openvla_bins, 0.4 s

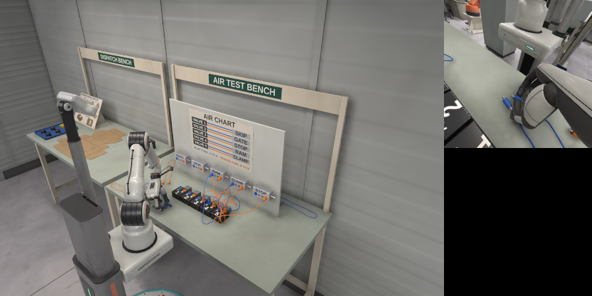R -355 377 1917, 38 87 32, -32 44 -84, 1, tips 24 50 154, 26 80 157, 9 64 90, -14 59 80, -31 59 73. Base. Camera 2063, -2 -89 -46

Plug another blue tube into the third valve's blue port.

128 127 127 128 128 128 1 129 134 126 130 121 126 128 128 129 128 129 127 128 128 128 128 128 128
